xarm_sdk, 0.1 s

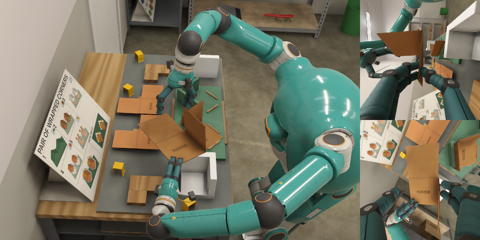R 540 16 346, 19 8 -98, -89 -40 -21, 85, tips 0 -52 146, 12 51 147, -12 50 147. L 543 152 229, -35 -94 0, 0 0 -100, 0, tips 0 7 144, 12 -7 146, -12 -6 146. Base. Camera 687 930 1228, -13 -69 -71, -99 15 4
right.set_servo_cartesian([540.1, 16.1, 345.6, -167.9, 0.0, -66.0])
right.set_gripper_position(573)
right.move_thumb(0.0, -51.7, 146.0)
right.move_index(11.5, 50.8, 146.8)
right.move_middle(-11.5, 50.2, 147.0)
left.set_servo_cartesian([543.4, 151.6, 228.9, -90.1, 0.1, 159.5])
left.set_gripper_position(0)
left.move_thumb(0.0, 6.8, 144.2)
left.move_index(11.5, -7.1, 146.0)
left.move_middle(-11.5, -6.2, 145.6)
base.move(0.0, 0.0, 0.0)

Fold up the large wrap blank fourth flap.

right.set_servo_cartesian([548.4, -3.9, 345.6, -168.0, -0.2, -66.0])
right.set_gripper_position(571)
right.move_thumb(0.0, -51.5, 146.1)
right.move_index(11.5, 50.4, 146.8)
right.move_middle(-11.5, 50.1, 147.0)
left.set_servo_cartesian([543.0, 151.9, 229.3, -90.1, 0.1, 159.5])
left.move_thumb(0.0, -21.6, 125.8)
left.move_index(11.5, 17.7, 131.9)
left.move_middle(-11.5, 16.6, 132.5)
base.move(-0.2, 0.2, 0.0)
